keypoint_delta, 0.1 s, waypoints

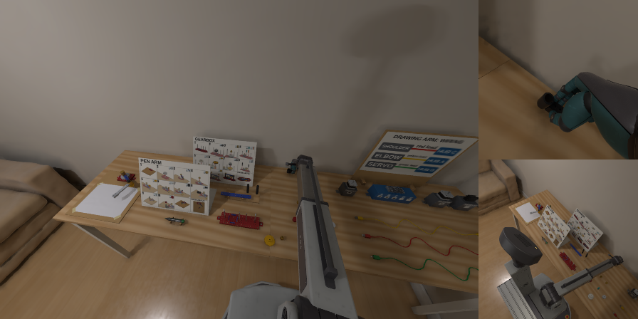R 381 836 777, 0 100 0, 18 0 98, 15, tips 15 32 121, 24 62 123, 7 62 123, -8 28 67, -16 30 58. Base. Camera 872, 0 68 73, 100 0 0

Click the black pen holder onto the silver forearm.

R454438474505500512492500484t502517494i498493498m499491496r500500497l500501500 B499500500
